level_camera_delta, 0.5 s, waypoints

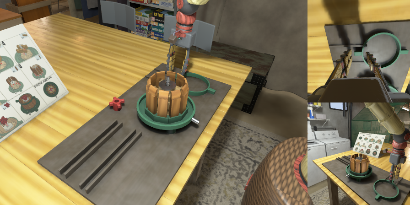R 112 489 841, -6 100 2, 84 6 -53, 49. Camera 558, 1 63 78, 100 -2 0

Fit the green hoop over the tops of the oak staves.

R499500498500500500500
